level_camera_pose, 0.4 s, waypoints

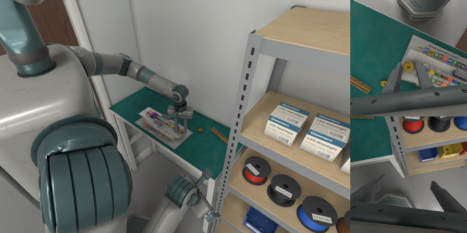R 82 751 367, 35 88 33, 51 12 -85, 128. L -3 811 805, 0 100 0, -99 0 17, 36. Base. Camera 883, -3 66 75, 100 5 0
R521688342535588533551512415128 L499703451500600500401500517036 B500500500

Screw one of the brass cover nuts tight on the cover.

L499703451500600500442500581013
